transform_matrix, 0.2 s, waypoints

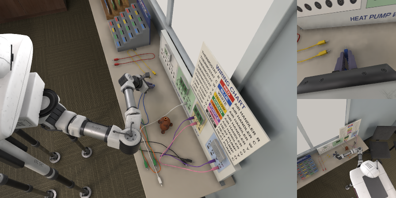R 716 272 805, 65 28 -71, 40 -92 0, 11. Base. Camera 609 -462 1850, 6 52 -85, 99 -12 0
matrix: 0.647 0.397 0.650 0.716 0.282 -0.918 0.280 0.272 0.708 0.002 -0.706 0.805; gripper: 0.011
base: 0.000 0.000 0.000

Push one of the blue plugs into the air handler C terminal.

matrix: 0.652 0.381 0.656 0.724 0.270 -0.925 0.269 0.266 0.709 0.001 -0.706 0.833; gripper: 0.000
